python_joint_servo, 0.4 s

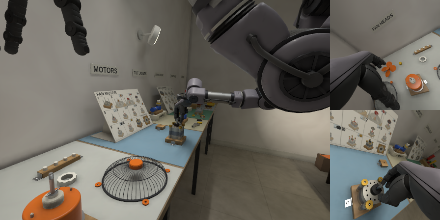R joints 2 29 90 -4 -72 62, 457 -538 128, 0 -1 -100, 54 -84 0, 24, tips 15 27 125, 22 66 126, 5 66 125, -11 40 66, -27 37 59. L joints 40 -20 98 -20 -101 -3, 602 157 394, 0 0 -100, -100 0 0, 96, tips 15 12 123, 26 -105 124, 5 -106 125, -16 -106 122, -40 -102 103. Torso joints 605. Base. Camera 406 342 360, 15 -97 -20, -99 -16 5
right.servo_j([0.034, 0.501, 1.565, -0.065, -1.265, 1.080])
right.gripper.move(0.024)
right.move_thumb(0.015, 0.027, 0.125)
right.move_index(0.022, 0.066, 0.126)
right.move_middle(0.005, 0.066, 0.125)
right.move_ring(-0.011, 0.040, 0.066)
right.move_little(-0.027, 0.037, 0.059)
left.servo_j([0.705, -0.349, 1.712, -0.355, -1.763, -0.049])
left.gripper.move(0.096)
left.move_thumb(0.015, 0.012, 0.123)
left.move_index(0.026, -0.105, 0.124)
left.move_middle(0.005, -0.106, 0.125)
left.move_ring(-0.016, -0.106, 0.122)
left.move_little(-0.040, -0.102, 0.103)
torso.move(0.605)
base.move(0.000, 0.000, 0.000)

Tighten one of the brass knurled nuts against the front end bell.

right.servo_j([-0.007, 0.561, 1.596, 0.103, -1.112, 0.818])
right.move_middle(0.005, 0.067, 0.125)
right.move_ring(-0.012, 0.040, 0.066)
right.move_little(-0.027, 0.038, 0.059)
